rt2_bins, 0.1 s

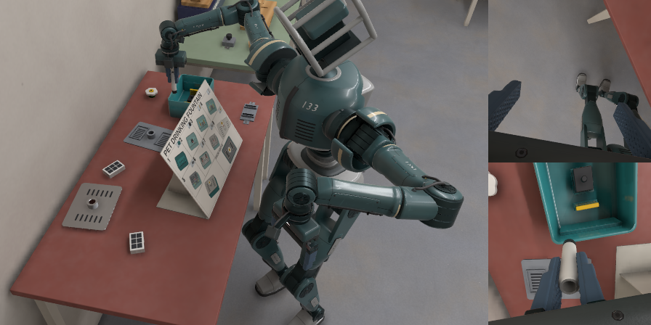R 205 -626 188, 0 2 -100, -74 67 1, 18. L 393 341 341, 0 0 -100, 0 -100 0, 110. Base. Camera 885 821 1268, -42 -58 -70, -83 56 3

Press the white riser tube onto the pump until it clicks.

0 109 122 124 128 128 128 255 128 128 128 128 128 128 0 128 128 128
